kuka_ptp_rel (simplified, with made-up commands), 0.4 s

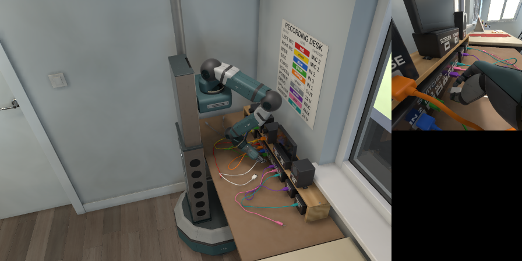R joints 48 99 125 -99 57, 284 -192 49, 68 0 -73, 1 -100 1, 6, tips 9 33 124, 16 62 125, 6 45 63. Torso joints 802. Base. Camera -246 -1338 1219, 11 79 -60, 97 -21 -9

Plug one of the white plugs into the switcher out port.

PTP_REL {A1 5.09, A2 5.00, A3 -3.05, A4 -7.33, A5 6.71}
GRIP(0.0)
SET_thumb({thumb_x 0.6, thumb_y -1.7, thumb_z 0.2})
SET_index({index_x -0.3, index_y 1.4, index_z -0.1})
